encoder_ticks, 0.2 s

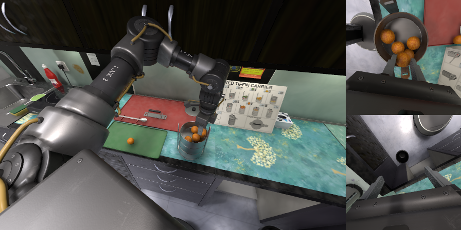R joints -4 132 -6 119 -58 31 128, 355 -524 328, 0 0 -100, 0 100 0, 110. L joints 110 16 -116 101 -66 15 84, 521 135 189, -1 0 -100, 100 0 -1, 37. Torso joints 799. Base. Head 33 44. Camera 119 45 659, 61 39 -69, 54 -84 0
1997,3554,1983,3405,1393,2398,3504,110,3295,2229,723,3194,1295,2219,3000,37,799,0,0,2048,2420,2549

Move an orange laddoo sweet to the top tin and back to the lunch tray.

1985,3557,1990,3398,1395,2402,3505,110,3272,2217,694,3175,1326,2201,2994,33,797,0,0,2048,2420,2549
